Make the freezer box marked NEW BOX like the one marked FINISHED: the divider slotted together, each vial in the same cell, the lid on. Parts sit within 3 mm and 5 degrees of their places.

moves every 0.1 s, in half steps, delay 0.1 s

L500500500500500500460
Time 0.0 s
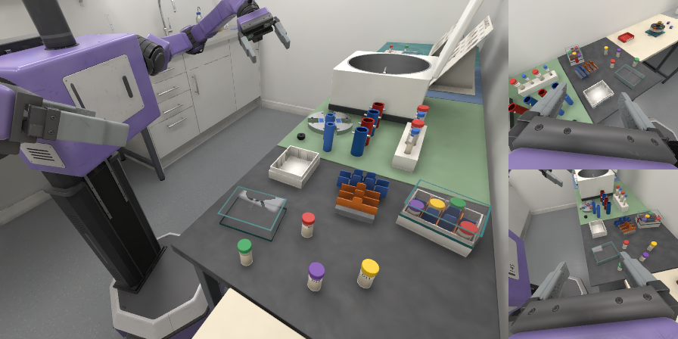C537 R445539328553557563579494438094e351558276 L507542439540555427408523467094e429546532

L512508489499496501460
L529522473500490503460
L552538451498482507460
L574554430497474508466e553410472
L590566418497468511500e572396454
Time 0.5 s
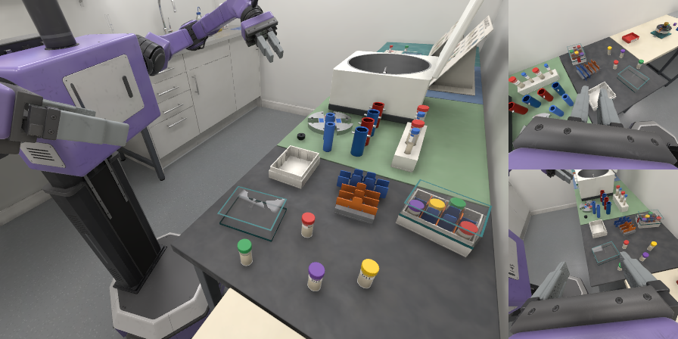C537 R445539328553557562579494438094e351558276 L513547433544556430411520460016e433538530

L598572411497464511500e587394435
L599574407497464511500
L598574405495464510500
L598574405495464510500
L596572404495464510500
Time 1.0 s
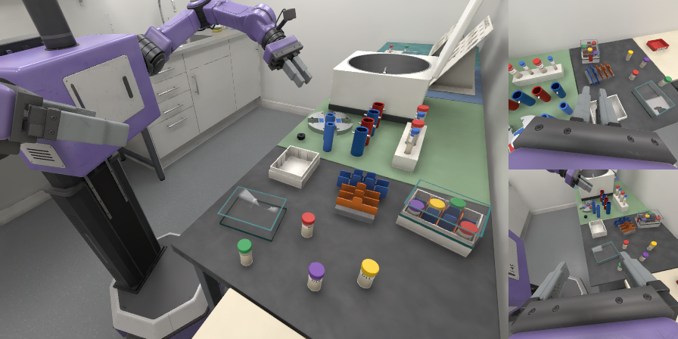C537 R445539328553557562579494438094e351558276 L534562414556559442423512438016e451519514

L598572405495464510500
L598572403495464510500
L599574404494464511500
L598574405494462511500
L596576407495464510500
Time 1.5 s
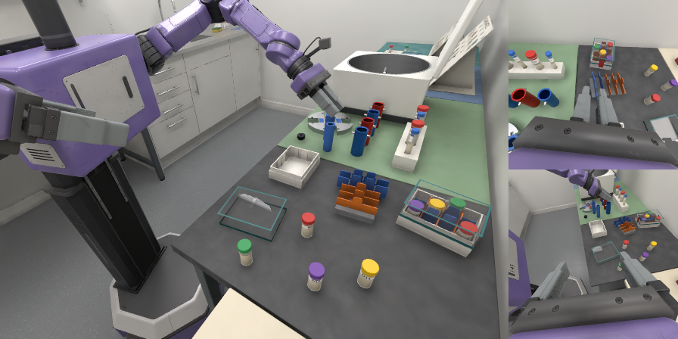C537 R445539328553557562579494438094e351558276 L551575398563562453437505422016e469516487

L593582409495464510500
L580590419497468508500
L563600435496474507500
L542592457498482504500
L525574477
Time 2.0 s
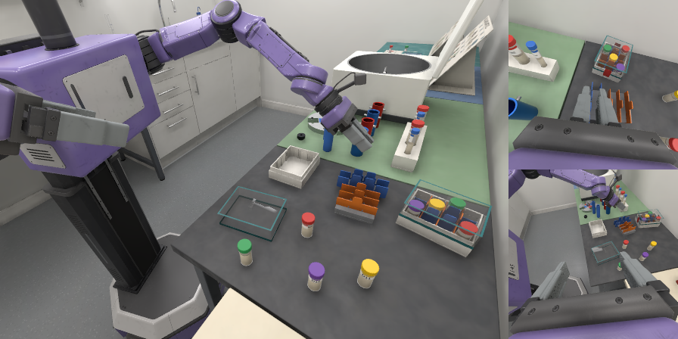C537 R446539328553557563579494438094e351558276 L567594383567566465454500411016e477528462

L513550490
L504532499
L500520500
hold
hold
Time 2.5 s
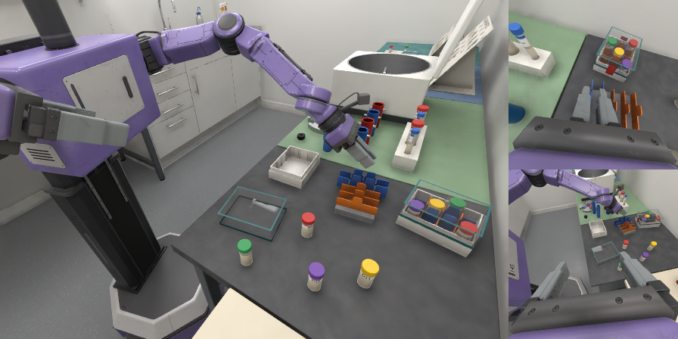C537 R445539328553557563579494438094e351558276 L567600382567566466455500411016e478533459

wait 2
L500500500
Le505522511
Le506542524
Le508560531
L501500501e505566531
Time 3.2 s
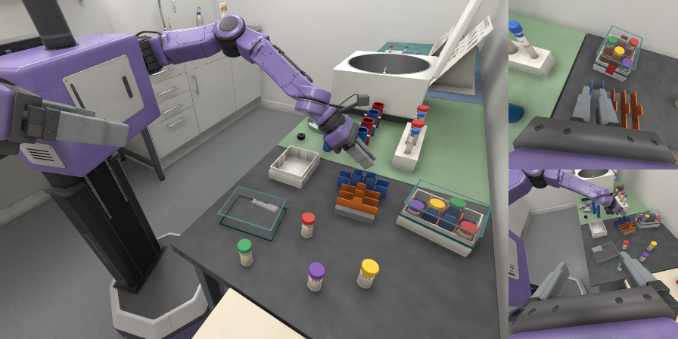C537 R445539328553557563579494438094e351558276 L567600382567566466455501411016e479537461

Re500500500 Le502572528
Le498570524
Le495576518
Le493574513
Le490576507
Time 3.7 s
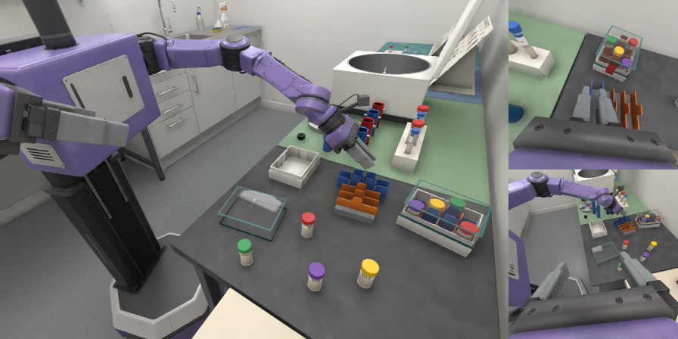C537 R445539328553557563579494438094e351558276 L567600382567566466455500411016e479551465

Le487574501
Le485574495
Le482572490
hold
Le489534494
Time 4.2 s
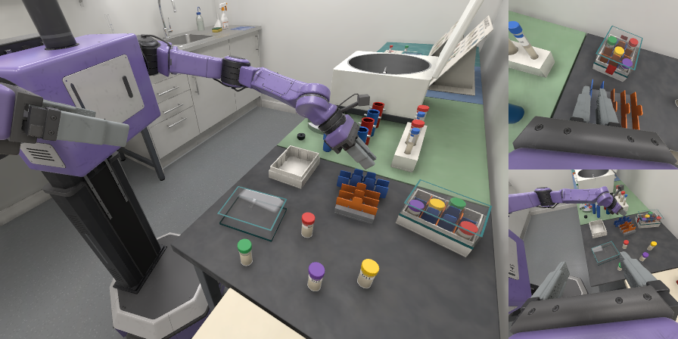C537 R445539328553557563579494438094e351558276 L567600382567566466455500411016e476565464

hold
hold
hold
hold
hold
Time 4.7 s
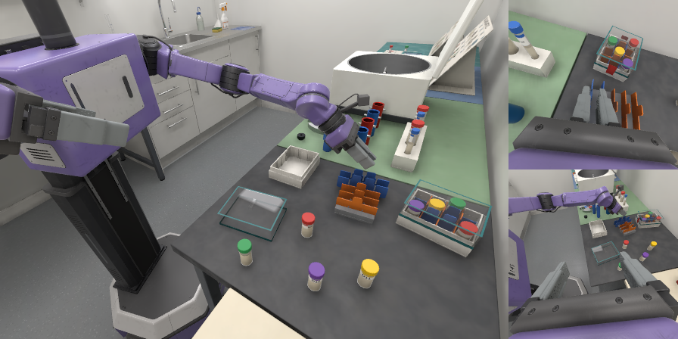C537 R445539328553557563579494438094e351558276 L568600382568566466455501411016e476567464

L500514500499498501500
L503530500
L503542500
L503542500
L500530500499500499500
hold
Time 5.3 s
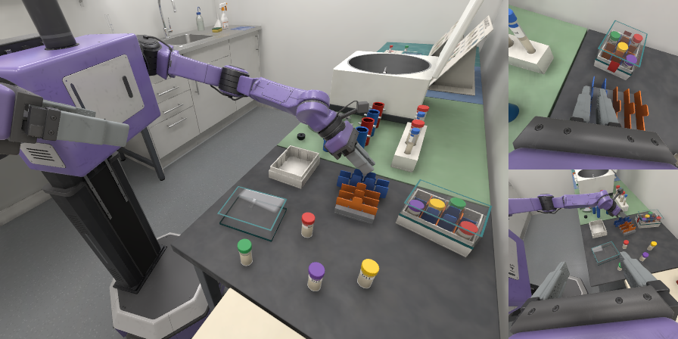C537 R445539328553557563579494438094e351558276 L568606382567566466456500410016e475569463

L499506501
hold
hold
L500500500500500500484
hold
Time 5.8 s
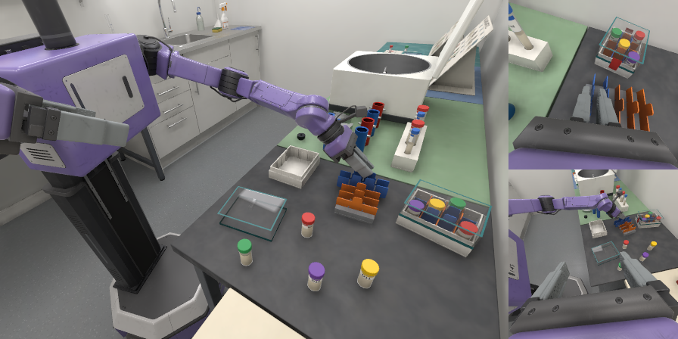C537 R445539328553557563579494438094e351558276 L568607382568565466456499410008e474570463

hold
hold
L500484500
L500458500
L494424503500506500500
L484400507500516500500e510466534
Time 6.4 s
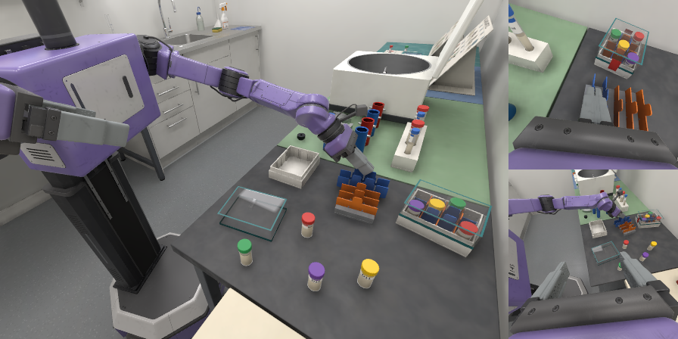C537 R446539328553557563579494438094e351558276 L568604382568565466456499410001e475568464

L471402510500528500500e506472550
L460430516500540500500
L453460517500548500500
L447482520500552500500
L446494521500554500500
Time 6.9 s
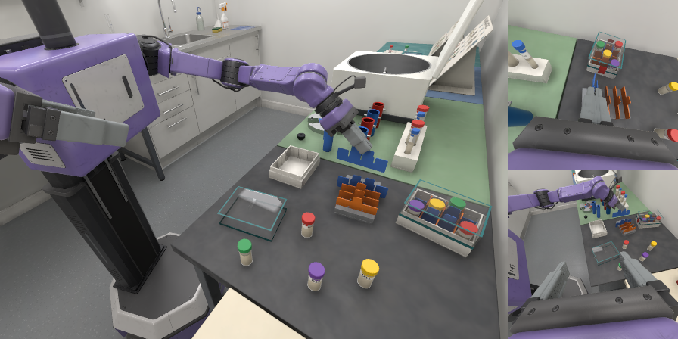C537 R445539328553557563579494438094e351558276 L562590384559565453438500422001e475565475

L444498522500554500500
L443500521500554500500
L443500521500554500500
L441502522499556501500
L443502524499556501500
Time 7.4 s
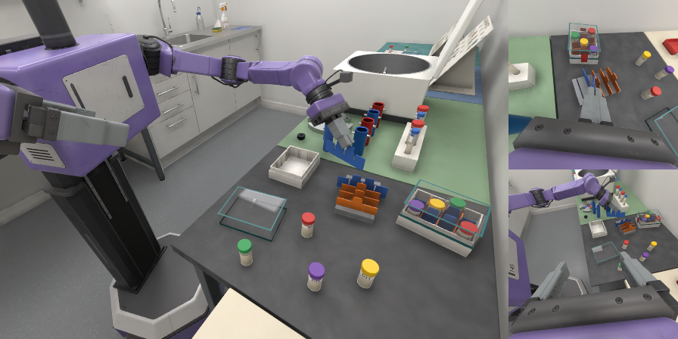C537 R445539328553557563579494438094e351558276 L551589388539566436414500448001e472565485

L441502525499556501500
L441500525500556500500
L441500525500556500500
L441500525500556500500e494502511
L441500528499554501500
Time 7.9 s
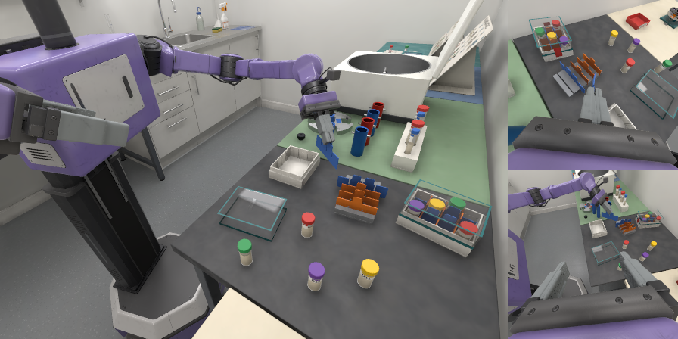C537 R445539328553557563579494438094e351558276 L539589394511566425401500486001e471565490

L441500528499554501500
L440500529499554501500
L440500529500556500500
L441500531500556500500
L441500531500554500500
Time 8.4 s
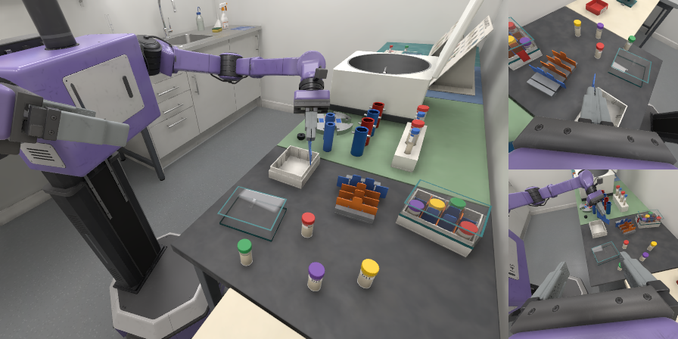C537 R445539328553557563579494438094e351558276 L528589399486565426402500519001e471563491

L444508531501552501500
L448520530501550501500
L458532526501542501500
L471536516500528500500
L484534509
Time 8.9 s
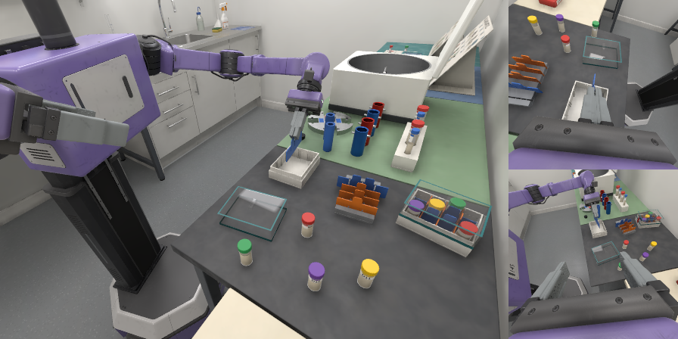C537 R445539328553557563579494438094e351558276 L518592404463566434413500549001e471561490

L493528504
L497518503
L500510500
hold
hold
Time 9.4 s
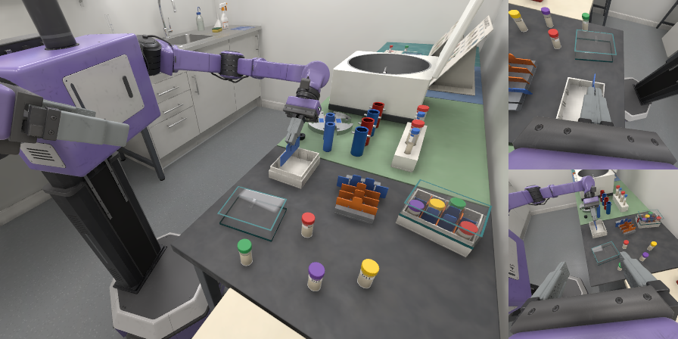C537 R445539328553557563579494438094e351558276 L517597405460566436415500553001e471562490

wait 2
L500502500
L500506500
L500510500
L500514500
L500514500
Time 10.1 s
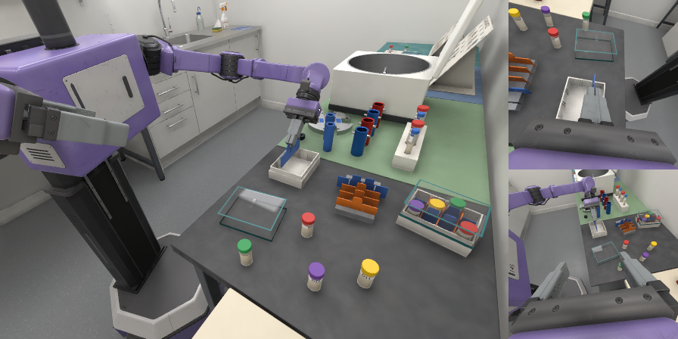C537 R445539328553557563579494438094e351558276 L517598405460566436415500553001e471563490

L500516500
L500514500
L500516500
L500514500
L500514500
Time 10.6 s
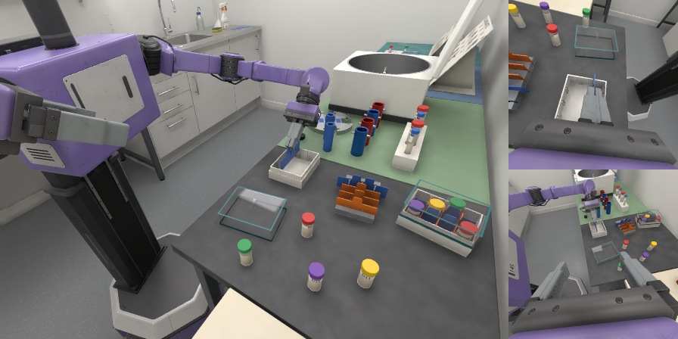C537 R445539328553557563579494438094e351558276 L517601405460566436415500553001e471564490

L500514500
L500514500
L500514500
L500514500
L500516500
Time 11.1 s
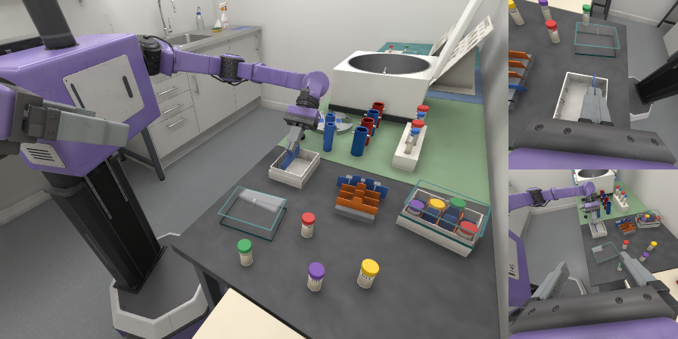C537 R445539328553557563579494438094e351558276 L517603405460566436415500553001e471565489

L500516500
L500516500
L500514500
L500514500
L500514500
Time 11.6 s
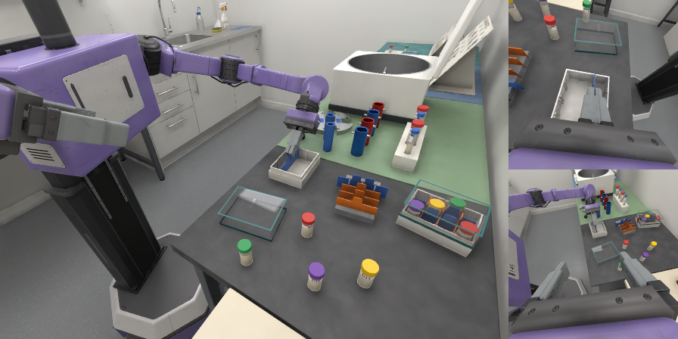C537 R445539328553557563579494438094e351558276 L517607405460566436415500553001e471566489

L500512500
hold
hold
L497504500501502501515
hold
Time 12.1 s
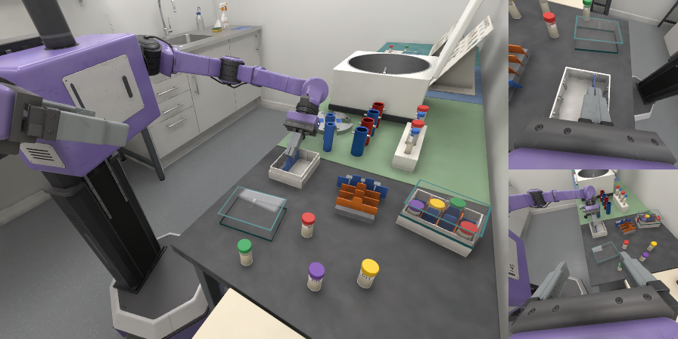C537 R445539328553557563579494438094e351558276 L517608405460565435415500553001e471566489

hold
L500500500500500500500
L500494500
L503472500
L504446499500496500500
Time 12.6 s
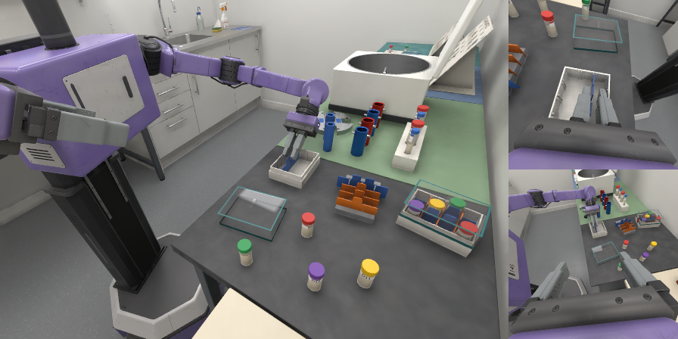C537 R445539328553557563579494438094e351558276 L517608405459565436415500553016e471566488

L514422489500486500500
L526416481501472499500
L539434471503460500500
L548460466503454500500e497508500
L551484463501450501500e497516497
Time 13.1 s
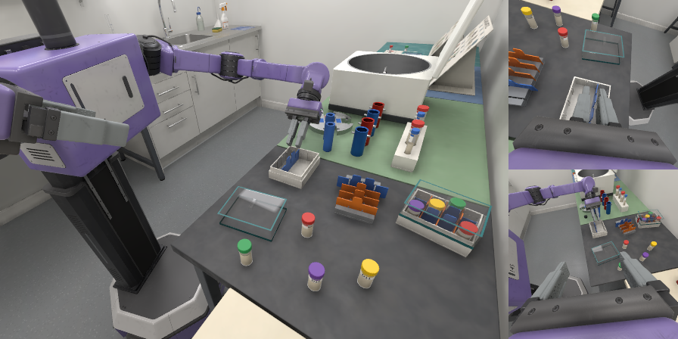C537 R445539328553557563579494438094e351558276 L521595402469566432409499540016e471563490

L553496463501448501500
L555498465500446500500
L552500465501448499500
L552498465501448499500
L553498466503448500500
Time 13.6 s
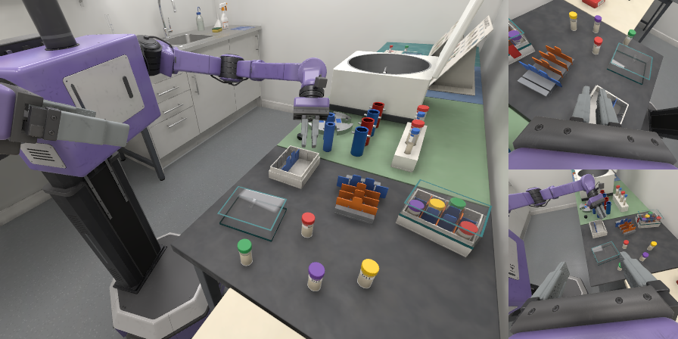C537 R445539328553557563579494438094e351558276 L531594395494567426400498507016e471565489

L553500466501446501500
L555500468501446501500
L553500469501446499500
L553498469501448499500
L552498468501448499500
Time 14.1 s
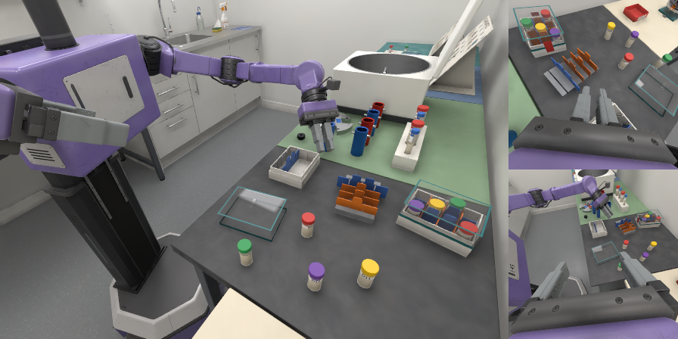C537 R445539328553557563579494438094e351558276 L542594388519569430404498472016e472566485

L552500470503448500500
L552502470503446500500e513498455
L553500472503446500500
L550500472503446500500
L550500472503446500500
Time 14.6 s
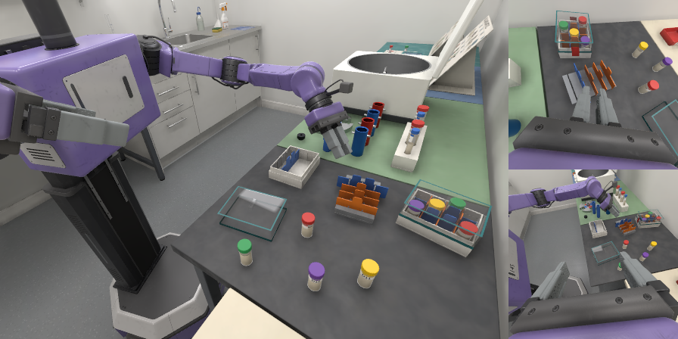C537 R445539328553557563579494438094e351558276 L552594383542570442419498441016e475565477

L549500473503446500500
L549500473501448499500
L546508476501450499500
L540516479501454499500
L529526487503466500500
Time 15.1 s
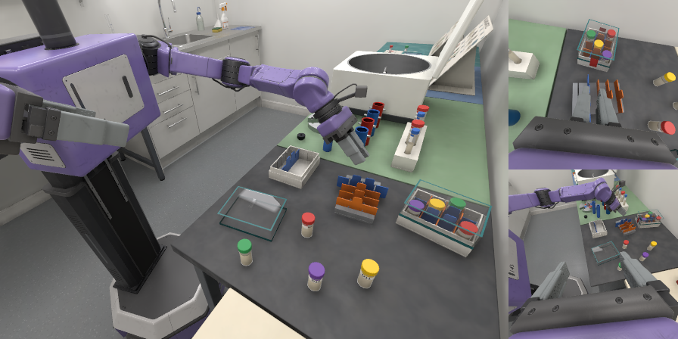C537 R445539328553557563579494438094e351558276 L561595377559570460444499417016e477562463

L517530492
L509528497
L503522500500496500500
hold
L500506500
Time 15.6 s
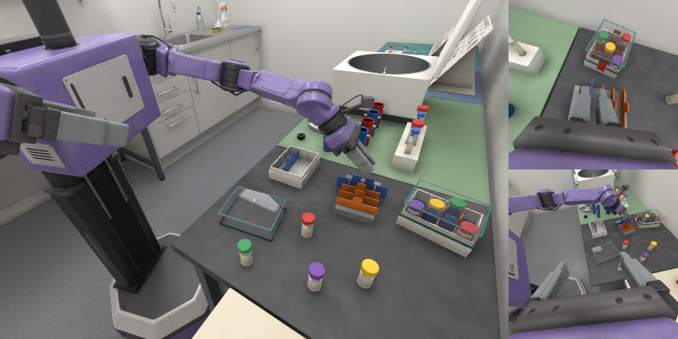C537 R445539328553557563579494438094e351558276 L565600376563571468454500411016e477563458

hold
hold
hold
L501518501
L503534500500498500500
L503546500
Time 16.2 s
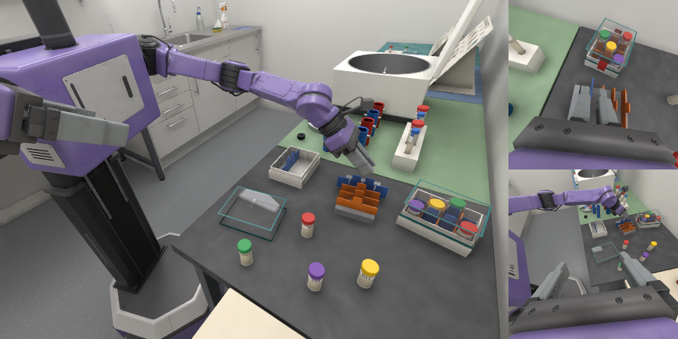C537 R445539328553557563579494438094e351558276 L565601376563571468455500411016e476564458

L501546499
L501532501
hold
hold
hold
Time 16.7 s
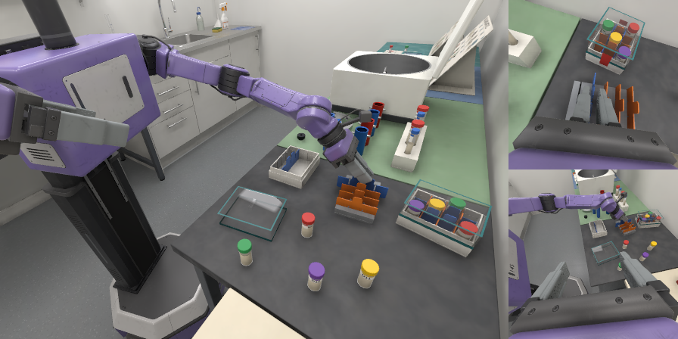C537 R445539328553557563579494438094e351558276 L565608376563571468455500410016e476566457

hold
L500500500500500500484
hold
hold
hold
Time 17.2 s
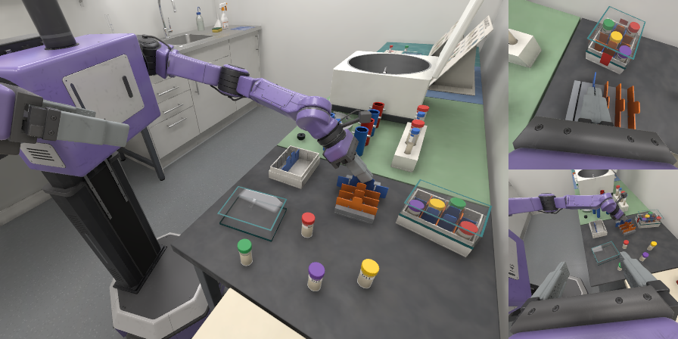C537 R445539328553557563579494438094e351558276 L565608376563571468455500410001e476566457

L500496500
L500472500
L499442501500502500500e508478509
L491410505500510500500e512468524
L483394508500520500500e512466539
L473412515500534500500
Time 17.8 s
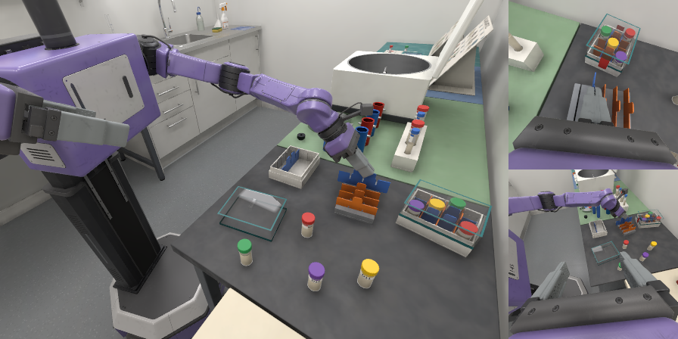C537 R445539328553557563579494438094e351558276 L564599376563571467453500412001e477562460

L464442517500544500500
L460474521500550500500
L458490523500552500500
L455498523500554500500
L454500524500554500500
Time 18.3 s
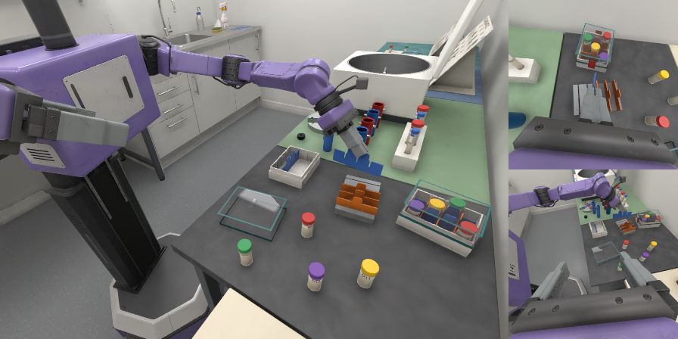C537 R445539328553557563579494438094e351558276 L558590380551571451430500429001e477561472

L454500524499554501500
L453500525499554501500
L453500525499556501500
L453498525500556500500
L454500527500554500500
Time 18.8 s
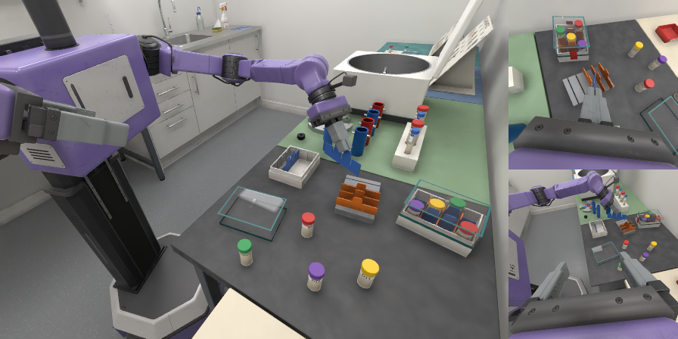C537 R445539328553557563579494438094e351558276 L548590384530571436409500458001e475562480

L452500528500554500500
L452500528500554500500
L452500528500554500500
L454500530499554501500
L452500531499554501500
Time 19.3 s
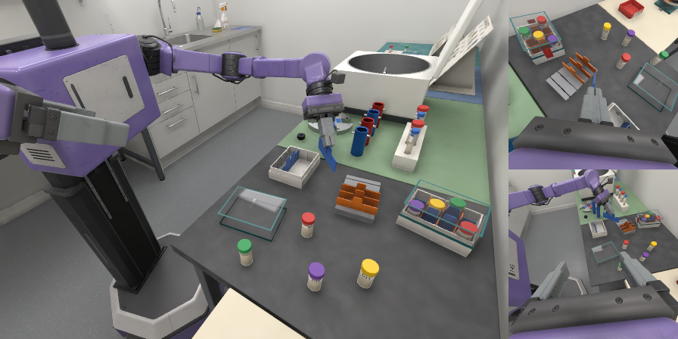C537 R445539328553557563579494438094e351558276 L539590390505571430400500493001e474561484

L451498530500556500500
L452498531500556500500
L452500531500554500500
L454502533500554500500
L455514531500552500500
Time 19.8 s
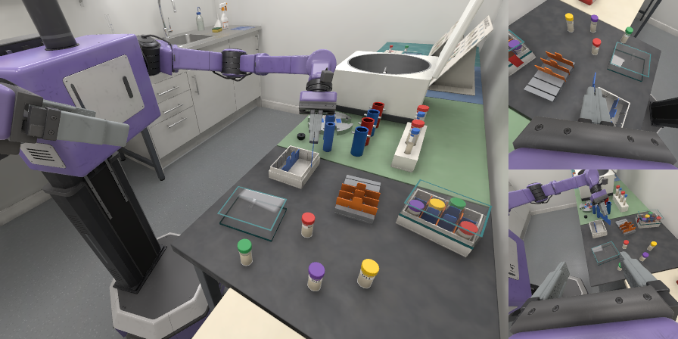C537 R445539328553557563579494438094e351558276 L530590396480571432404500529001e475558483

L459524530500546500500
L471534522500534500500
L483536514501520501500
L491532505e499516490
L497524503
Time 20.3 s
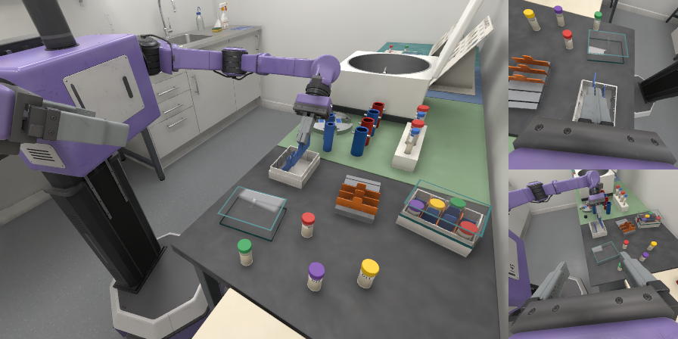C537 R445539328553557563579494438094e351558276 L524595400464571439414500552001e475558482

L499514501
hold
hold
hold
L500500500
L503504500
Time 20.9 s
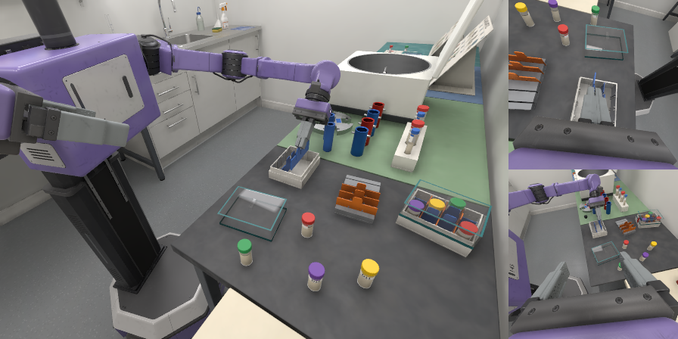C537 R445539328553557563579494438094e351558276 L524597400463571440415500552001e475560481

L504508502499502499500
L504512502
L501514501
L501514501
L500514500
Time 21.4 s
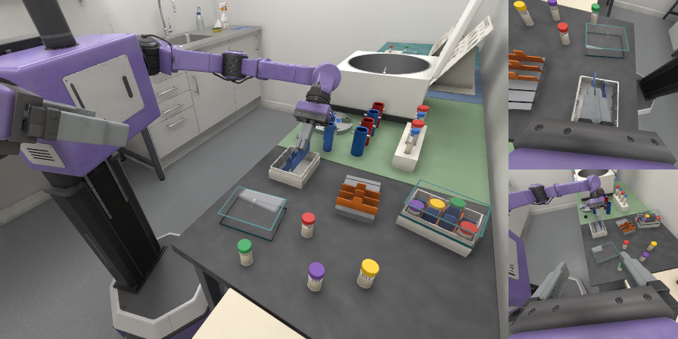C537 R445539328553557563579494438094e351558276 L524599401463571440415501553001e475560481

L500516500
L500520500
L501500501
hold
hold
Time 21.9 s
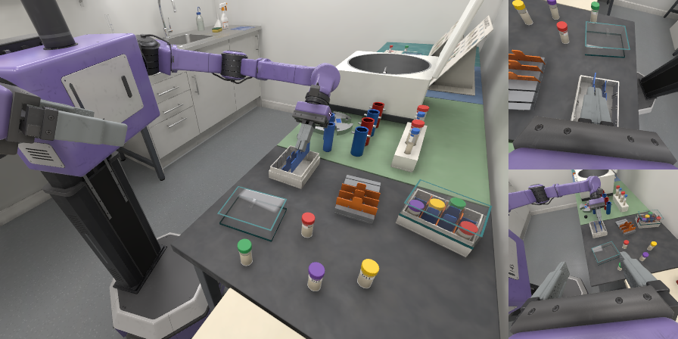C537 R445539328553557563579494438094e351558276 L524600401463571440415501553001e475560481

hold
hold
hold
hold
L500498500499498501500
L499496499
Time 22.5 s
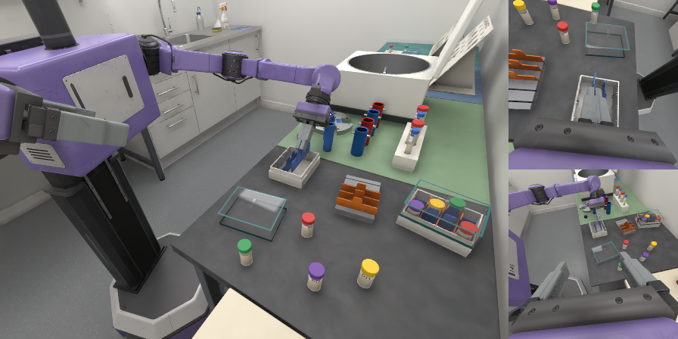C537 R445539328553557563579494438094e351558276 L524599401463571440415500553001e475560481

hold
L497500500499500501500
L497504500
L499510501
L500512500
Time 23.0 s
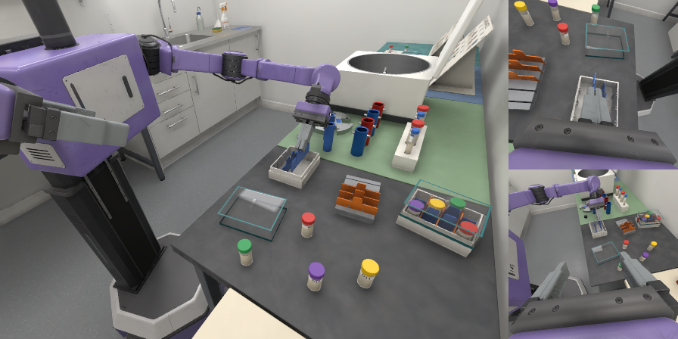C537 R445539328553557563579494438094e351558276 L524600401462570439415500553001e475561481

L500514500
L500516500
L500516500
L500516500
L500514500
